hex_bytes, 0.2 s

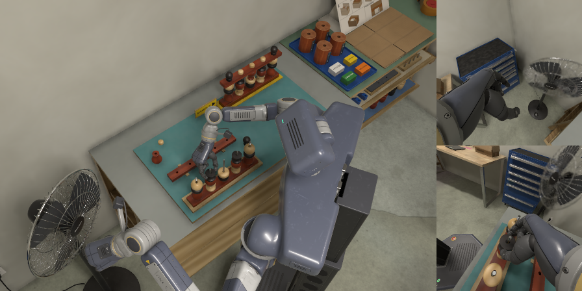R -22 1481 901, 29 91 -29, -72 1 -69, 24, tips 14 19 124, 15 72 125, 7 45 63, -10 42 56, -22 42 51. L -317 1155 456, -16 91 38, 92 0 39, 37, tips 15 -11 124, 15 -83 126, 6 -43 74, -10 -40 66, -21 -39 59. Base. Camera 1650, 1 82 57, 100 -1 0

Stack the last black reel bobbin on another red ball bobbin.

7FC7FF813800800800BAD7FF7BE8077FA8568088008008008008008008008008008008008008008008009CC800800800800800800800800800800800800800800800800800800
